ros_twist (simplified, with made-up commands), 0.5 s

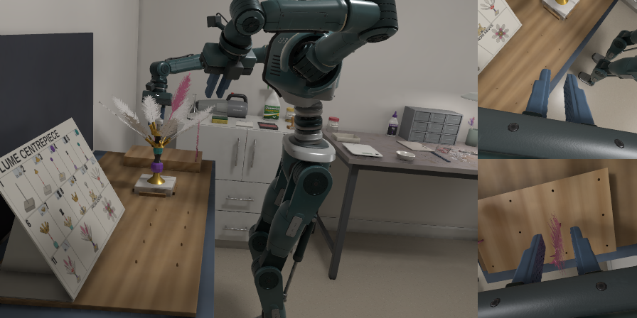R 547 -124 173, 0 24 -97, 100 0 0, 32. L 325 490 408, 24 -51 -83, -90 -44 1, 18. Base. Camera 318 1445 548, -7 -95 -30, -99 4 11

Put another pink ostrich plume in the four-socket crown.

right_twist: {linear: {x: 0.000, y: 0.000, z: 0.000}, angular: {x: 0.00, y: 0.00, z: 0.00}}
right_gripper: {position: 0.000}
left_twist: {linear: {x: 0.000, y: 0.000, z: 0.000}, angular: {x: 0.00, y: 0.00, z: 0.00}}
left_gripper: {position: 0.018}
cmd_vel: {linear: {x: 0.000, y: 0.000}, angular: {z: 0.000}}
